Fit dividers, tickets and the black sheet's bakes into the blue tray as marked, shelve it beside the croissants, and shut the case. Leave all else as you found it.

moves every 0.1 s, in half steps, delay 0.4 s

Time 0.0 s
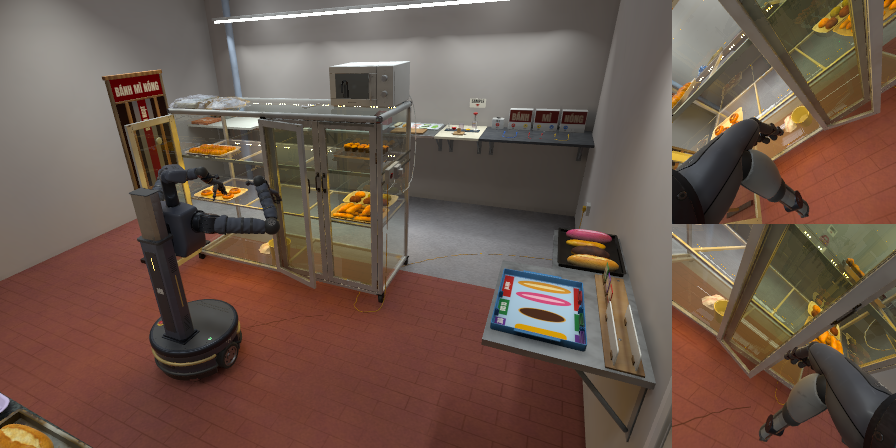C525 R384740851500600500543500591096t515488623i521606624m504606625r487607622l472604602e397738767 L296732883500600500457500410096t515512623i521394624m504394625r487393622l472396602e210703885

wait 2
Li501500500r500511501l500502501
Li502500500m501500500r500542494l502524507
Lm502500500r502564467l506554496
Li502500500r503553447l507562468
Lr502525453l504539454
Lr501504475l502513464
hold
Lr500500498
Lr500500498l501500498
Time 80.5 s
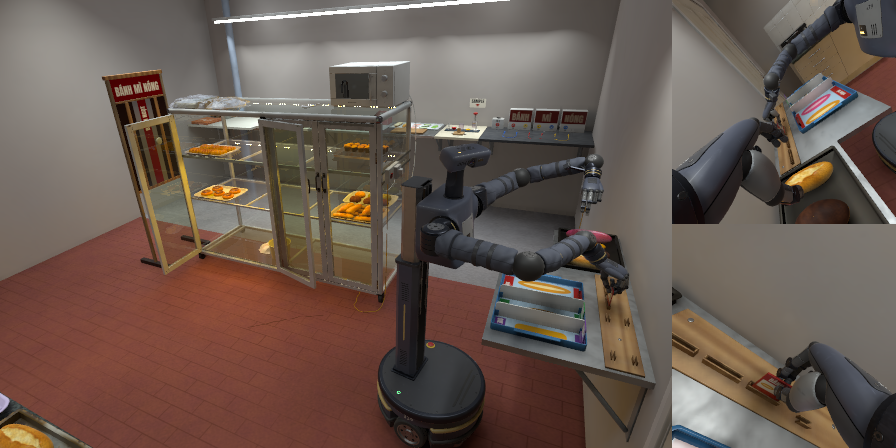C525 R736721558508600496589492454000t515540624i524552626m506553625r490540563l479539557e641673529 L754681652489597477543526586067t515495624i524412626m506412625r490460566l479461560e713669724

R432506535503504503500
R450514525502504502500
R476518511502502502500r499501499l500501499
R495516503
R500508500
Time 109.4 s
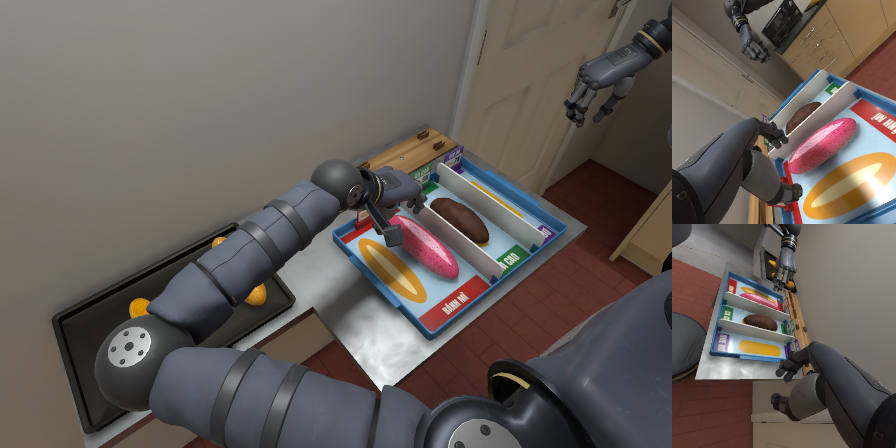C549 R619622423500600500401500488024t515527624i524566626m507566625r490540565l479539559e690602373 L520640374506597523420518443062t515492625i524415625m506415625r490460566l479461560e447602291

L394494497
L392494496497500502500e495498478
L394494495498500504500e498494484
L394494495497500505500e499496493
L399500491e499500496
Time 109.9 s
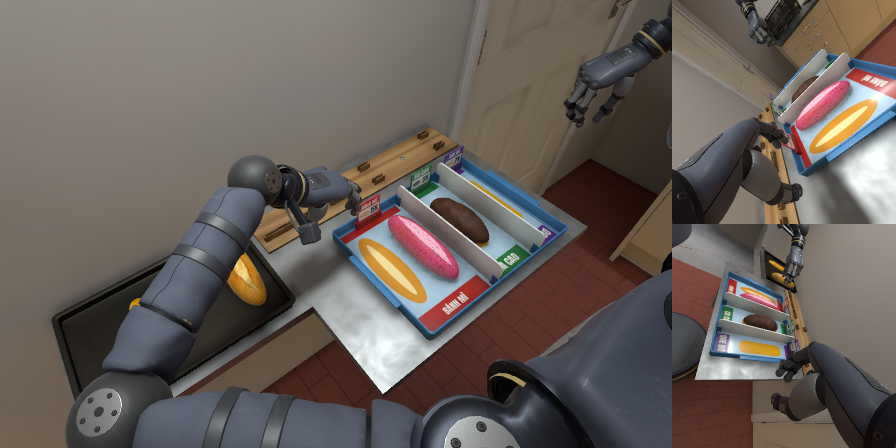C549 R619622423500600500401500488024t515527624i524566626m507566625r490540565l479539559e690602373 L491638373504598520419515443062t515492625i524415625m506415625r490460566l479461560e444605278

L405510486498500504500e499504493
L412526475e499510486
L419544462e499514473
L435546460498500501500e499514473
L458536469e500508480
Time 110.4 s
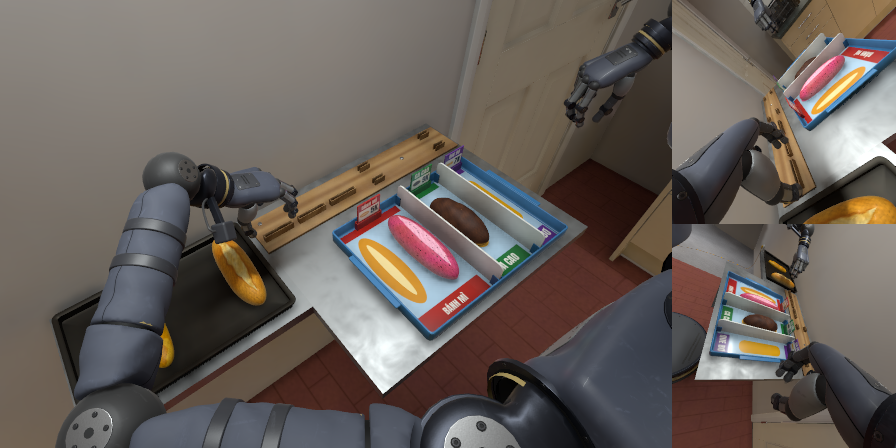C549 R619622423500600500401500488024t515527624i524566626m507566625r490540565l479539559e690602373 L462637371501598518419512443062t515492625i524415625m506415625r490460566l479461560e444605274

L479520483
L493506495
hold
L500500500
hold
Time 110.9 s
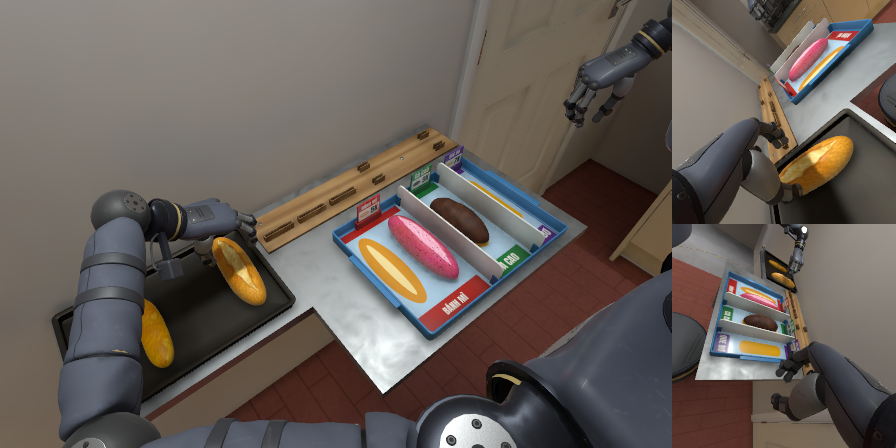C549 R619622422500600500401500488024t515527624i524566626m507566625r490540565l479539559e690602373 L445647363500598517419510443062t515492625i524415625m506415625r490460566l479461560e444608268

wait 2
L500512500500502500500t500504500i500495500m500495500
L500526497502504499500
L498536497502504499500
L495540497500504500500
L498538497
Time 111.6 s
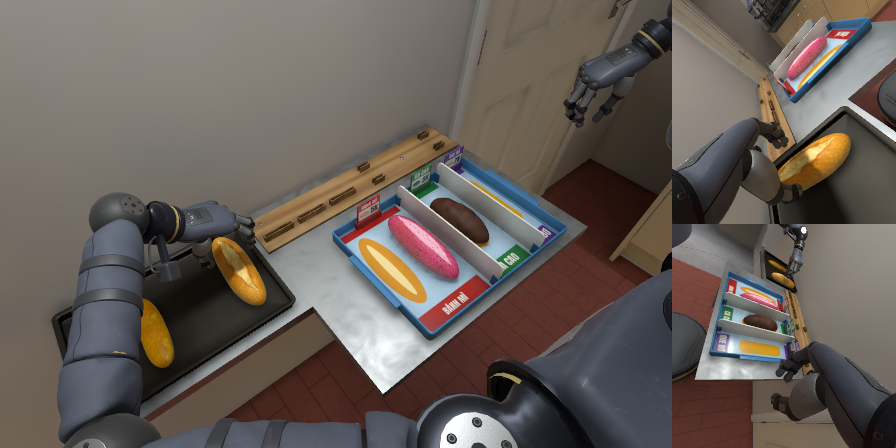C549 R619622423500600500401500488024t515527624i524566626m507566625r490540565l479539559e689602373 L445648362500598517418510443063t515492625i524415625m506415625r490460566l479461560e444608268

L498534497
L498528497
L499522498
L500516500
L500512500
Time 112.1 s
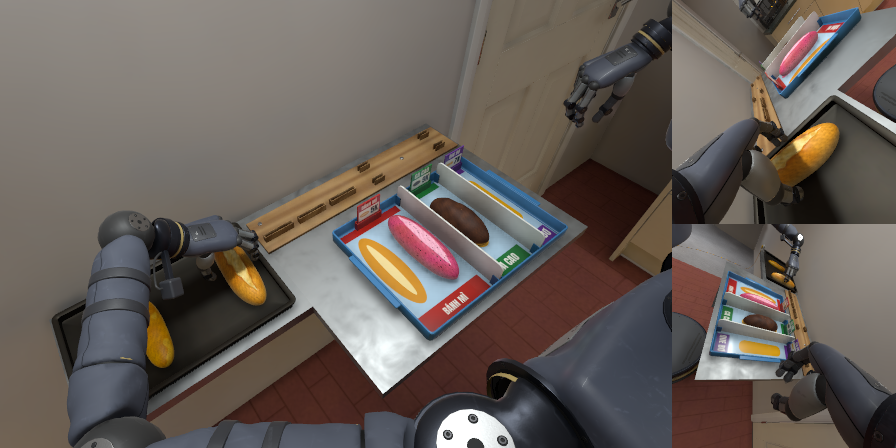C549 R619622423500600500401500488024t515527624i524566626m507566625r490540565l479539559e689602373 L444657362501598518417510446071t514496625i524410625m506410625r490460566l479461560e444611268

Li500501500
hold
hold
Lt502487500i497514500m497512500
hold
